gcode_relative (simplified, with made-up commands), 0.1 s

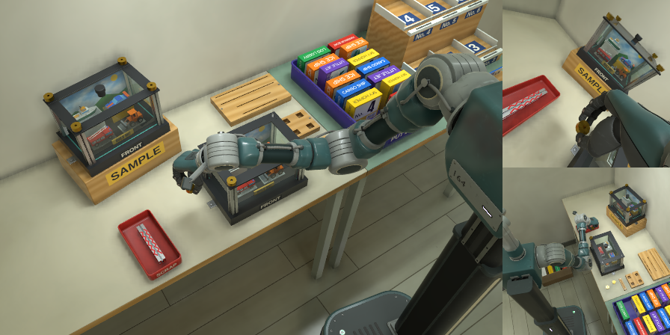R 536 -407 167, 2 0 -100, 54 -84 1, 18, tips 15 29 124, 23 62 125, 6 62 125, -10 41 57, -22 41 52. Base. Camera 642 319 1130, -22 -59 -78, -93 36 0

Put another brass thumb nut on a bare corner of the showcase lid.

G91 G1 X-13.1 Y-19.3 Z10.3 A0.1 B0.4 C1.5 S3.2
M100 (ring) -0.9 0.7 -0.4
M100 (little) -0.6 1.6 -1.5
